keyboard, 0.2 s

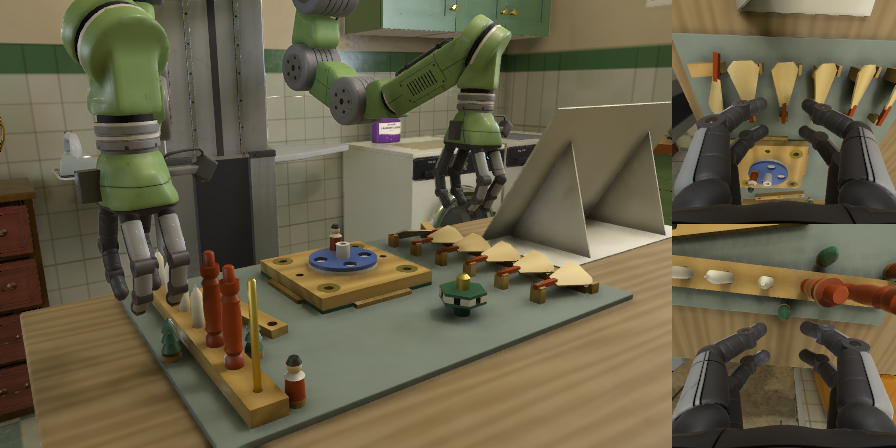R -206 211 538, 1 100 1, 64 0 -77, 36, tips 18 -26 147, 18 26 147, -18 26 146, -18 -26 146. L 217 197 891, -6 100 -4, 54 0 -84, 38, tips 18 27 147, 18 -27 147, -18 -27 147, -18 27 147. Base. Camera 309, 0 25 97, 100 1 0

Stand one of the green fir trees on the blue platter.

R> f14
